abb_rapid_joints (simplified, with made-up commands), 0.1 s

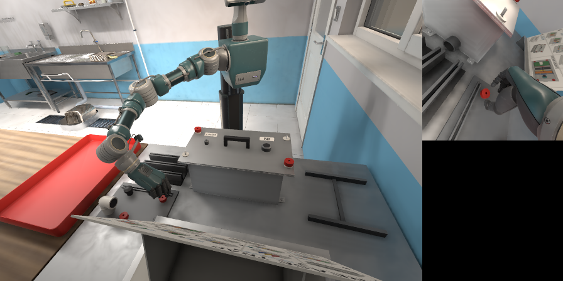R joints 59 72 -64 58 121 -73 -83, 516 -496 51, 1 -1 -100, 52 86 0, 22, tips 15 21 124, 15 73 125, 6 43 74, -10 40 66, -22 39 59. Torso joints 654. Base. Camera 1012 -395 587, -80 17 -58, 26 96 -9
MoveAbsJ [58.8,71.5,-63.8,57.6,120.6,-73.4,-83.0], v10, fine, tool0;
g_MoveTo 22.3;
Set_thumb [14.5,20.9,124.1];
Set_index [15.2,73.2,125.1];
Set_middle [6.1,43.3,73.9];
Set_ring [-10.0,40.0,65.9];
Set_little [-21.6,39.3,59.1];
Set_torso [654.1];
Set_base [0.0,0.0,0.0];

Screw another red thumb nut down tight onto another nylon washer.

MoveAbsJ [58.3,71.3,-63.8,57.5,120.8,-73.2,-83.2], v50, fine, tool0;
g_MoveTo 22.4;
Set_thumb [14.7,20.9,124.1];
Set_index [15.1,72.2,125.0];
Set_middle [6.6,43.5,74.0];
Set_ring [-10.0,39.9,65.8];
Set_little [-21.4,39.3,58.5];
Set_base [0.1,0.0,0.0];
